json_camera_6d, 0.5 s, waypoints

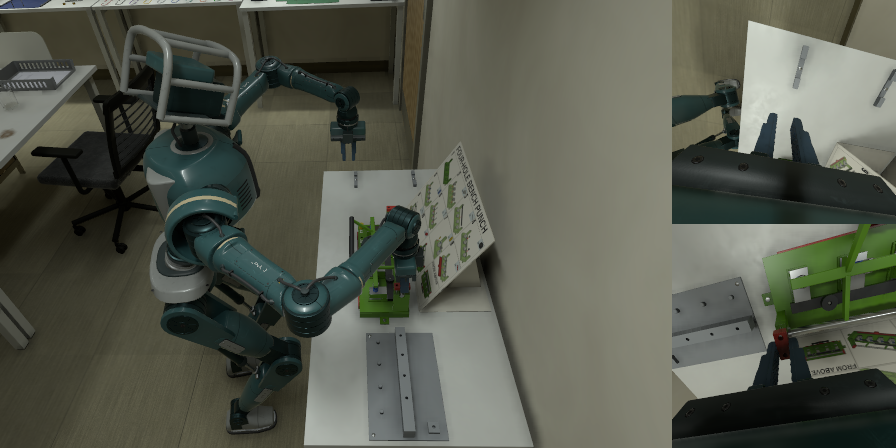R 169 151 1139, 10 74 66, 2 -66 75, 15. L 43 -225 1521, 4 74 67, 100 -1 -5, 20. Base. Camera 1007, -4 -74 -67
{"right": {"position": [0.169, 0.151, 1.139], "rotation": [-0.995, 0.066, 0.080, 0.016, -0.664, 0.747], "gripper": 0.015}, "left": {"position": [0.043, -0.225, 1.521], "rotation": [0.032, -0.676, 0.736, 0.998, -0.011, -0.054], "gripper": 0.020}, "base": [0.000, 0.000, 0.000]}

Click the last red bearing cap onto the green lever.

{"right": {"position": [0.169, 0.153, 1.143], "rotation": [-0.995, 0.066, 0.079, 0.015, -0.664, 0.747], "gripper": 0.009}, "left": {"position": [0.043, -0.224, 1.521], "rotation": [0.032, -0.676, 0.736, 0.998, -0.011, -0.054], "gripper": 0.020}, "base": [0.000, 0.000, 0.000]}
